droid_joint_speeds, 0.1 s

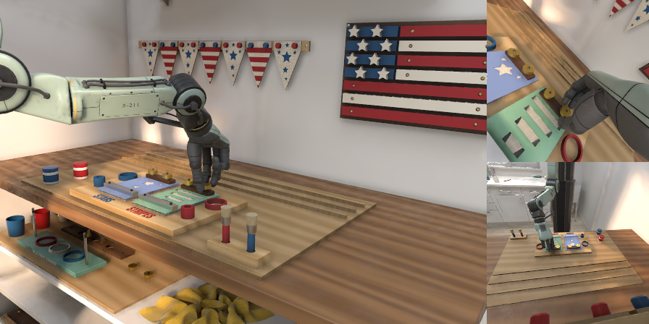R joints -5 6 85 25 -60 -43, 585 138 66, 2 2 -100, 75 66 3, 30, tips 20 31 149, 31 80 150, 9 81 150, -13 49 80. Torso joints 811. Base. Camera 192 -825 380, 45 86 -24, 89 -45 2

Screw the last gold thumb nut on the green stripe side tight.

[0.17, 0.35, -0.45, 0.52, -0.61, -1.34, 0.74, 0.000, 0.000, 0.000, 0.000, 0.000, 0.000, 0.000, 0.000, 0.000, 0.000, 0.000, 0.000, 0.000, 0.000, 0.000, 0.00]
